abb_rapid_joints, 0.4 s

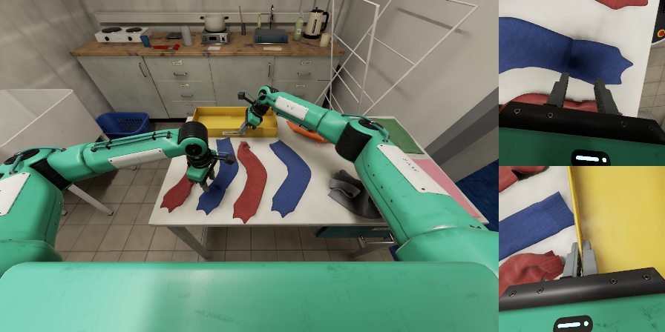R joints 77 10 -83 50 -74 64 -58, 756 41 905, 0 57 -82, 100 0 0, 5. L joints 70 42 -79 124 76 -96 -28, 452 145 921, -1 0 -100, -95 30 1, 40. Torso joints 642. Base. Head 0 52. Camera 132 1 1426, 62 0 -79, 0 -100 0
T_ROB_R: MoveAbsJ [76.9,10.1,-83.0,50.4,-74.0,64.4,-57.9], vmax, fine, tool0;
T_ROB_R: g_MoveTo 4.8;
T_ROB_L: MoveAbsJ [70.1,41.9,-79.3,123.5,76.4,-96.1,-27.8], vmax, fine, tool0;
T_ROB_L: g_MoveTo 40.3;
Set_torso [641.7];
Set_base [0.0,0.0,0.0];
Set_head [-0.1,51.6];

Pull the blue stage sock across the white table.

T_ROB_R: MoveAbsJ [76.9,10.4,-83.0,51.0,-74.3,64.0,-57.8], vmax, fine, tool0;
T_ROB_R: g_MoveTo 0.0;
T_ROB_L: MoveAbsJ [71.9,36.6,-77.3,107.8,76.9,-96.1,-28.6], vmax, fine, tool0;
Set_base [0.0,0.2,0.0];
Set_head [0.0,51.6];
